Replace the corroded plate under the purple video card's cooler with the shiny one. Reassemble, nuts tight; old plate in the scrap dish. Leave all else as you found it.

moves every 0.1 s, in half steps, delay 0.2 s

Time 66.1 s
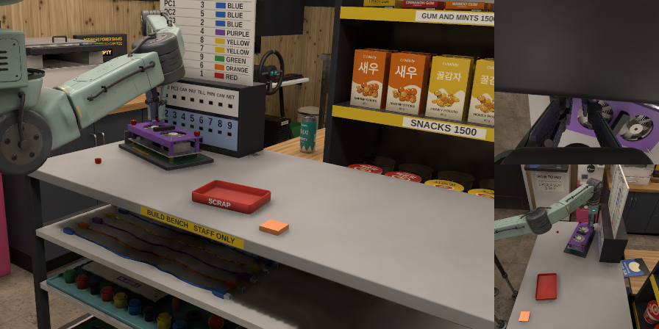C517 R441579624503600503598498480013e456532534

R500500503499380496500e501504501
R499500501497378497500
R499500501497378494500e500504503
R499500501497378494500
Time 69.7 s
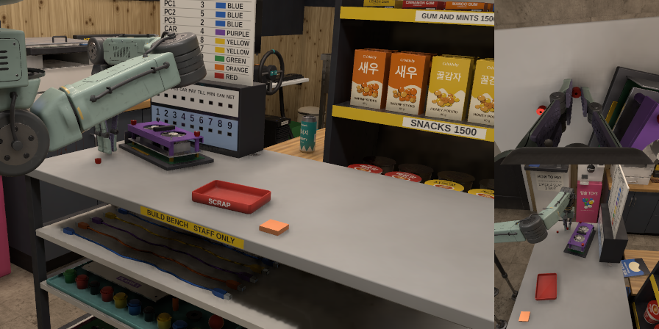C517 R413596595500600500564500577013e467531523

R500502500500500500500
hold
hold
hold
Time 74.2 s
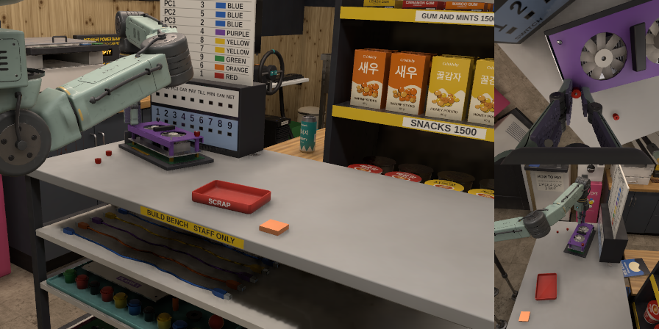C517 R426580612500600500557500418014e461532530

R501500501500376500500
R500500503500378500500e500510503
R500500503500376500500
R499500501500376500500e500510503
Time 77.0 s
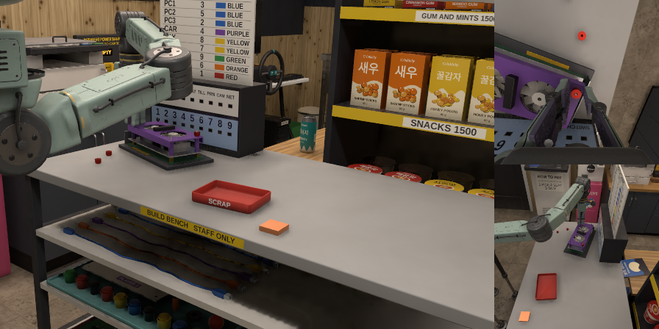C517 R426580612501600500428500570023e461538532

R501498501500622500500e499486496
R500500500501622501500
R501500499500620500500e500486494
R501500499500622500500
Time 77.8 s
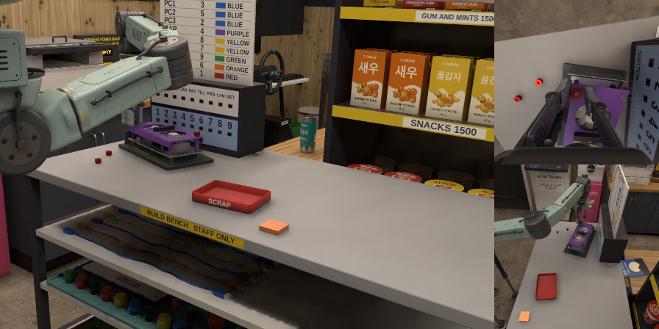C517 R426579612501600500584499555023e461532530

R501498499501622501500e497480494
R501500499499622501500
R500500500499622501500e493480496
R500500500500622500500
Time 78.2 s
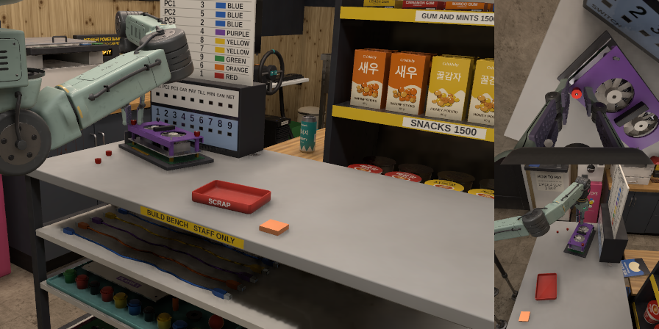C517 R426580612500600500591500458023e460529529

R499498499500622500500
R500500500500622500500e501500499
R500500500500620500500
R500500500500620500500e503504500
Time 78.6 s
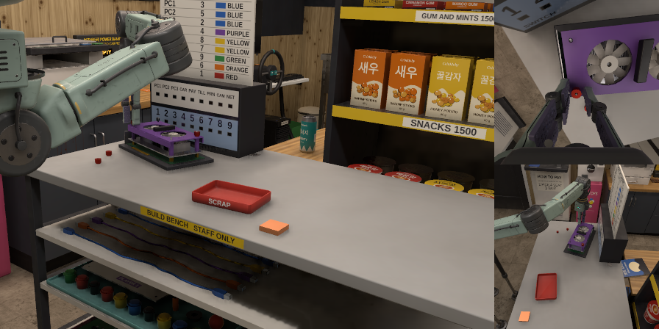C517 R426580612500600500524500403023e459526529

R499500499500612500486
R500500500500574500500
R500500500500530500500
hold
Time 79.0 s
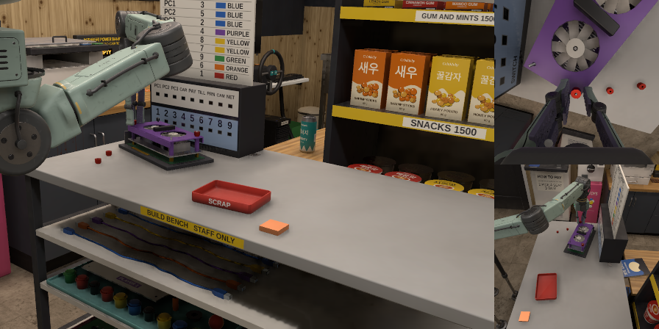C517 R426580612500600500461500408018e460526529

hold
R500500500
hold
hold
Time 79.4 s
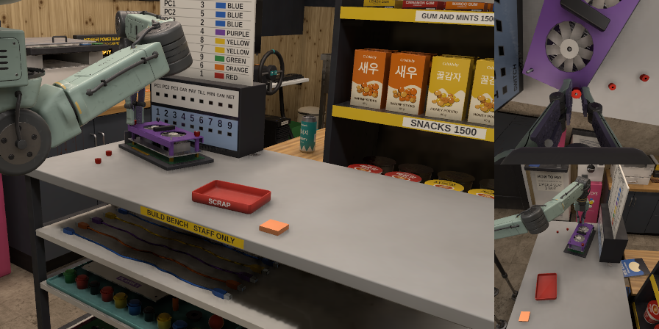C517 R426580612500600500459500409013e460526529

R500500500500450500500
R500500500500400500500
R500500500500378500500e506520503
R500500500500378500500
R500500500500380500500e504516502
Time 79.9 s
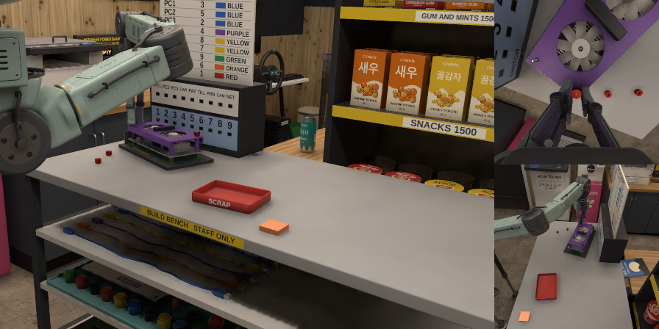C517 R426580612500600500516500401013e460530529

R501500501500376500500
R501500501500378500500e503514503
R501500501500378500500
R500500500500378500500e501512504
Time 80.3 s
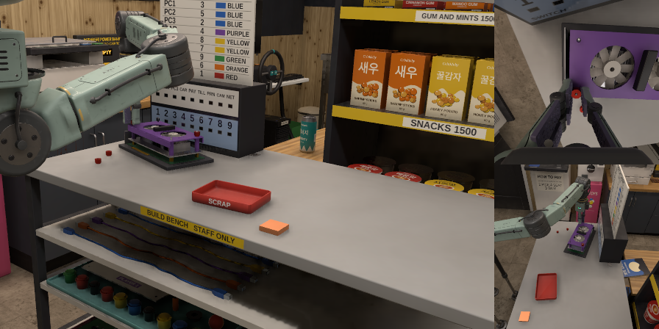C517 R426580612500600500587500450013e461533530

R500500500500380500500
R499500501500378500500e500510503
R499500501500378500500
R499500501500376500500e500510503
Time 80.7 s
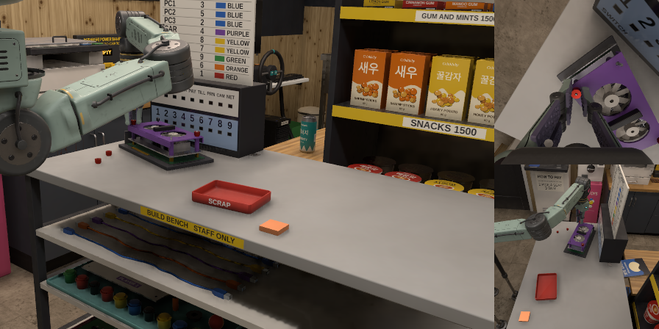C517 R426580612500600500593500536013e461536531

R499500501500376500500
R499500501500378500500e498508504
R500500500500378500500
R500500500500380500500e500508503
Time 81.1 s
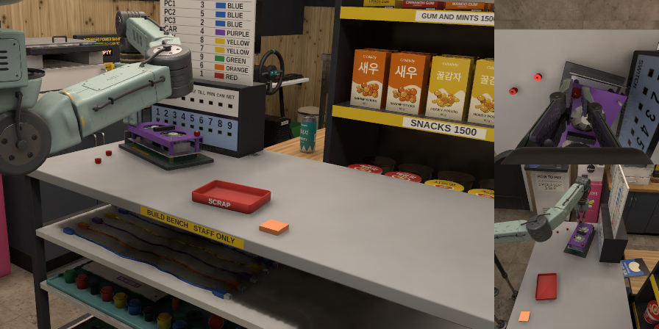C517 R426580612500600500528500596013e461538532

R500500500500380500500
R500500500500380500500e498506504
R500500500500380500500
R500500500500378500500e501504499
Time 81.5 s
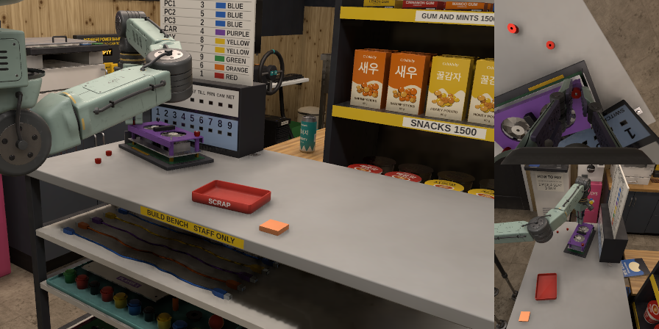C517 R426580612500600500452500588013e461540532

R500500500500376500500
R500500500500376500500e500504500
R500500500500388500510
R500500500500428500509
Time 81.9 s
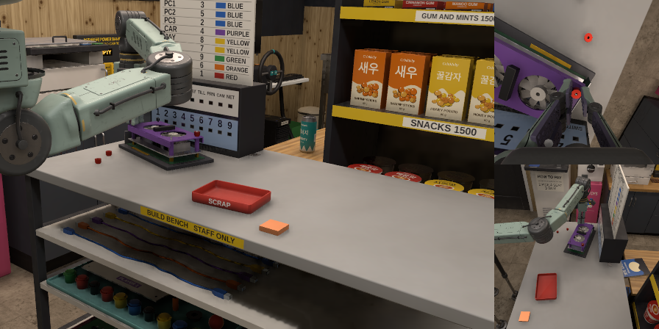C517 R426580612500600500400500507013e461542533

R500500500500474500500
hold
R500500500500508500500
R500500500500550500500e502490496
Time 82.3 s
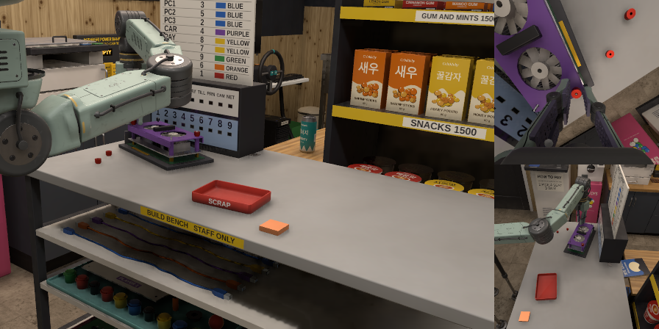C517 R426579612500600500403500474022e461542533

R500500500500594500500e502468490
R500500500500616500500e502466487
R500498500500622500500
R500500500500622500500e499492499
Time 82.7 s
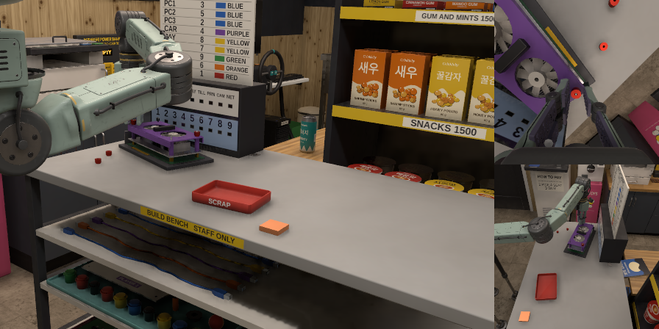C517 R426580612500600500402500520022e461538532

R500500503500622500500e499488496
R501500501500622500500
R500498500500622500500e499486496
R500500500500622500500
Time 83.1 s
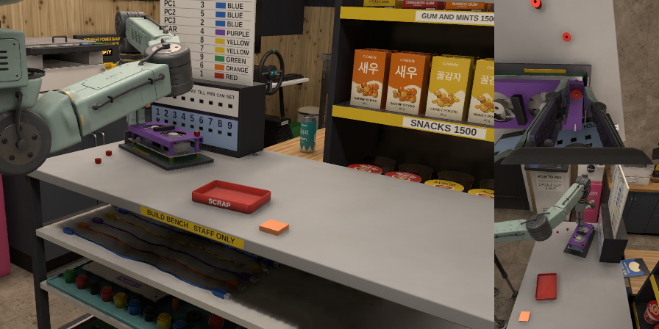C517 R426579613500600500465500594022e461536531

R500500500500620500500e499482493
R501500499500622500500
R501498499500622500500
R500500500500622500500
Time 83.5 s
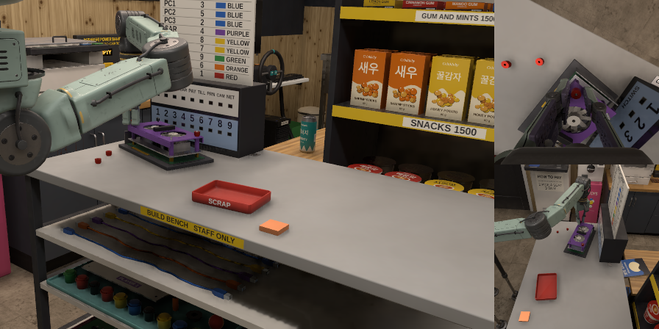C517 R426580613500600500542500591022e461532530

R500502500500620500500
R500500500500622500500e497486497
R501500499500624500500
R501498499500624500500e497482494
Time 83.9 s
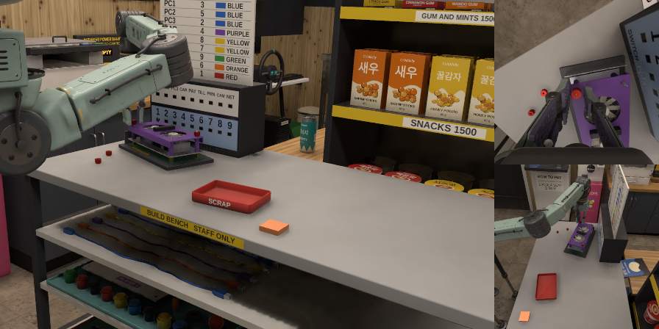C517 R426580612500600500599500514022e461531530

R500500500500622500500e495480494
R499498499500622500500
R499500499500622500500
R500500500501620501500
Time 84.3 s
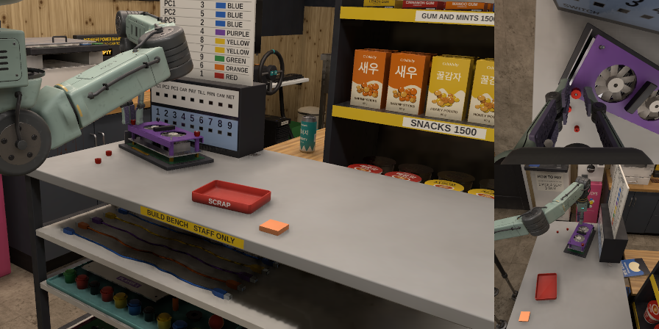C517 R426579612501600500579500439022e460527529

R500500500501622501500e503502500
R500500500500620500500
R500502500500616500486
R500500500500574500500
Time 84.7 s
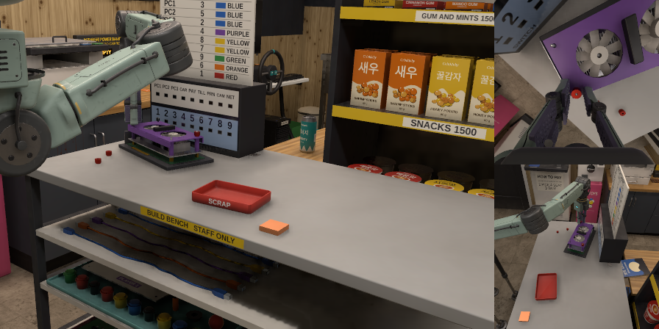C517 R426579612500600500502500400022e460527529

R499500499500530500500
hold
hold
hold
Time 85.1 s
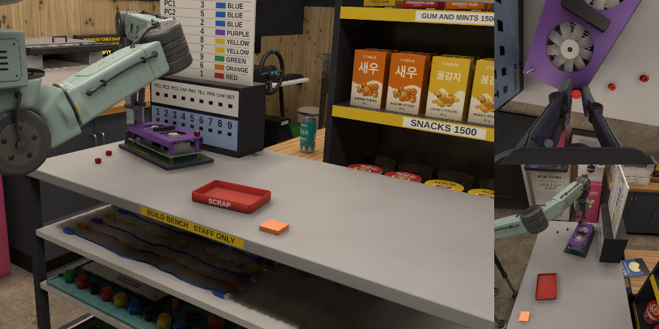C517 R426579612501600500459500409014e459526528

R499500501
hold
hold
R500500500500450500500e503506500
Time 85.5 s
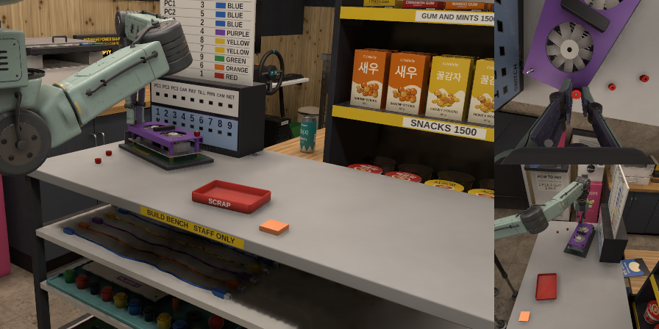C517 R426579612501600500459500409013e459526528

R500500500500400500500
R500500500500378500500e506516503
R500500500499380501500
R500500500499378501500e504518504
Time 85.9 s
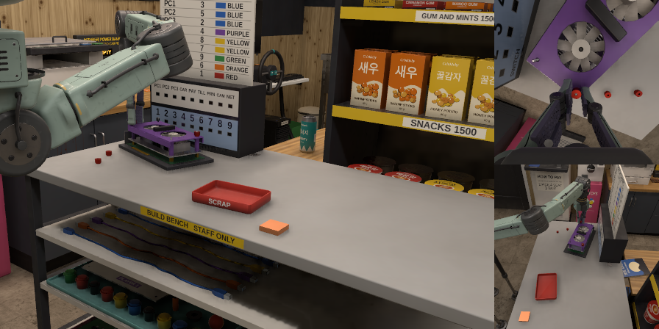C517 R426579612501600500504500400013e460528529

R500500500500378500500
R500500500500378500500e504516502
R500500500500378500500
R500500500500378500500e501514504
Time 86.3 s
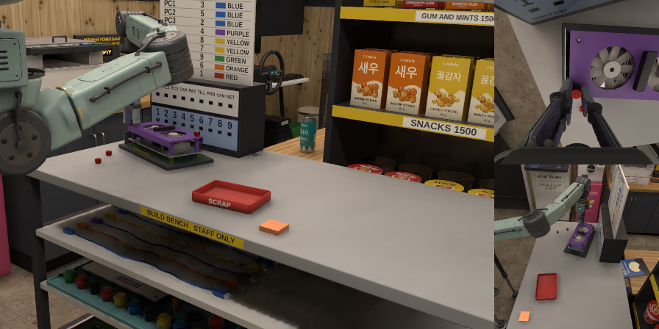C517 R426579612500600500587500451013e461532530

R500500500500378500500
R500500500500380500500e501510504
R500500500500380500500
R500500500500378500500e500508503
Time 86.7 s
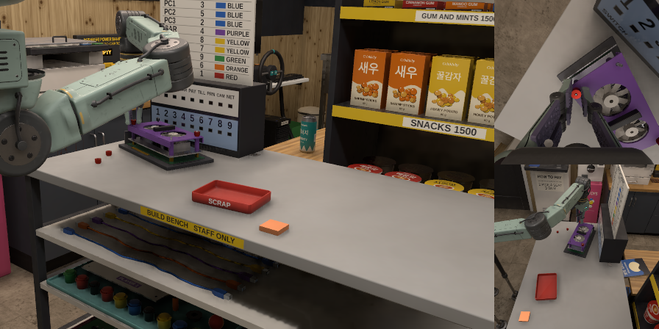C517 R426579612500600500593500537013e461535531

R500500500500376500500
R500500500500378500500e500510503
R500500500500378500500
R500500500501380499500e500508503
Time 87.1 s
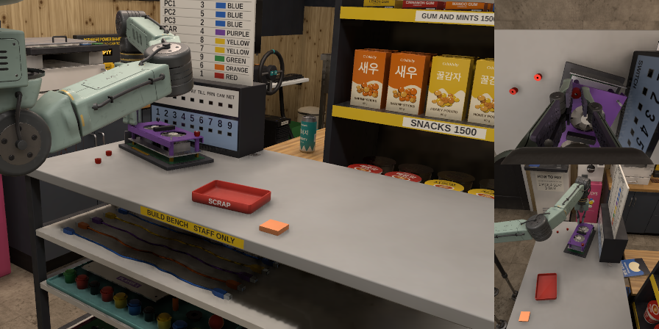C517 R426579612500600500528500596013e461538531

R500500500501380499500
R500500500500378500500e498506504
R500500500500378500500
R500500500500378500500e501506499
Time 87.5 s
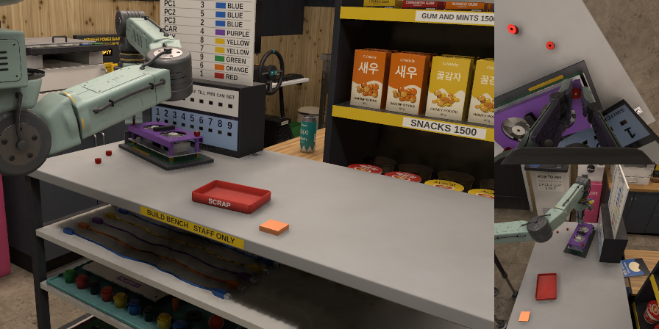C517 R426579612500600500453500588013e461540532

R500500500500380500500
R500500500500376500500e501506499
R500500500500384500510
R500500500500426500509
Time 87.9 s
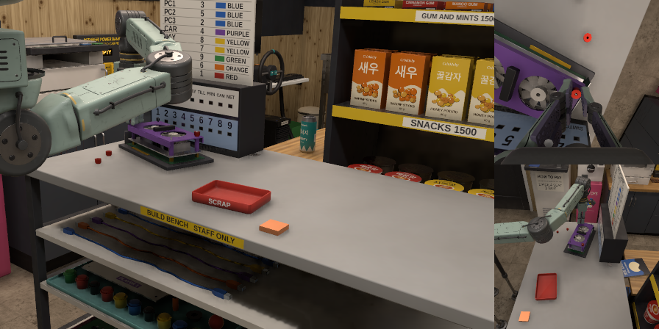C517 R426579612500600500402500518013e461541533

R500500500500472500500
hold
R500500500500508500500
R500500500500550500500e502492496
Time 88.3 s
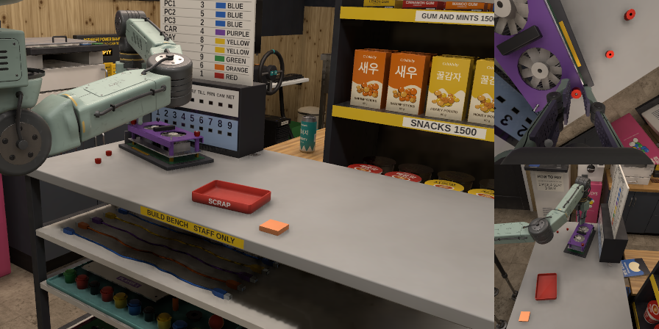C517 R426579612500600500403500474022e461542533

R500500500500596500500e502482493
R500500500500618500500e500468492
R500500500500622500500e499470493
R501500501500624500500
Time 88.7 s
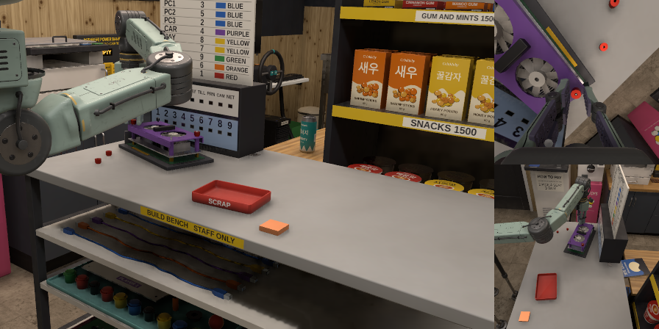C517 R426579612500600500405500530022e461538532

R500500503500622500500e499488496
R499498501500624500500
R500498500500620500500e497484497
R501500499500620500500
